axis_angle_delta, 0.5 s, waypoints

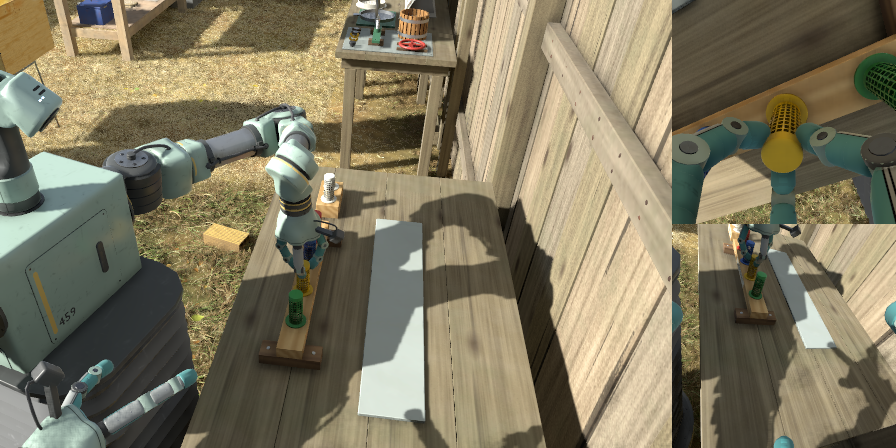R 361 -164 281, 15 92 -35, 97 -20 -11, 142, tips 0 -82 147, 71 41 147, -71 41 147. L 339 323 116, 7 6 -100, 36 -93 -3, 20, tips 0 18 145, 17 -10 145, -15 -9 145. Base. Camera 711 -477 877, -29 75 -59, 92 38 4

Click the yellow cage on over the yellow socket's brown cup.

right position: 0.1 0.1 0.0; rotation: -0.13 0.99 -0.01 0.1
left position: 0.0 0.1 -0.8; rotation: 0.09 0.99 -0.12 0.4; gripper: 0.5; thumb: 0.0 -2.4 -1.4; index: -3.1 1.8 -2.2; middle: 3.0 1.9 -2.3
base: 0.0 0.0 0.0
